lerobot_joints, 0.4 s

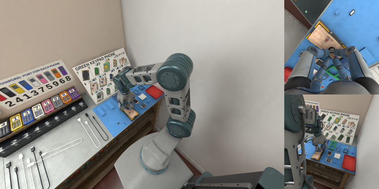R joints 80 -105 12 115 7 50 10, 419 -43 52, 7 -5 -100, 98 16 6, 19, tips 0 -21 157, 22 0 157, 0 18 156, -18 0 157. Torso joints 479. Base. Camera 4 119 666, 54 -37 -76, -57 -82 0
{"j1.pos": 80.2, "j2.pos": -105.1, "j3.pos": 12.4, "j4.pos": 115.0, "j5.pos": 7.0, "j6.pos": 50.1, "j7.pos": 10.1, "grip.pos": 12, "thumb_x.pos": 0.0, "thumb_y.pos": -20.8, "thumb_z.pos": 156.9, "index_x.pos": 21.5, "index_y.pos": 0.0, "index_z.pos": 157.1, "middle_x.pos": 0.0, "middle_y.pos": 17.6, "middle_z.pos": 156.4, "ring_x.pos": -17.6, "ring_y.pos": 0.0, "ring_z.pos": 156.6, "t1.pos": 479.1, "forward.pos": 0.0, "left.pos": 0.0, "turn_left.pos": 0.0}

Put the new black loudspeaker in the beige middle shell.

{"j1.pos": 80.2, "j2.pos": -105.0, "j3.pos": 13.2, "j4.pos": 115.6, "j5.pos": 6.9, "j6.pos": 48.7, "j7.pos": 10.4, "grip.pos": 11, "thumb_x.pos": 0.0, "thumb_y.pos": -19.3, "thumb_z.pos": 157.1, "index_x.pos": 19.6, "index_y.pos": 0.0, "index_z.pos": 156.2, "middle_x.pos": 0.0, "middle_y.pos": 17.8, "middle_z.pos": 156.8, "ring_x.pos": -17.9, "ring_y.pos": 0.0, "ring_z.pos": 156.9, "t1.pos": 479.1, "forward.pos": 0.1, "left.pos": 0.0, "turn_left.pos": 0.0}
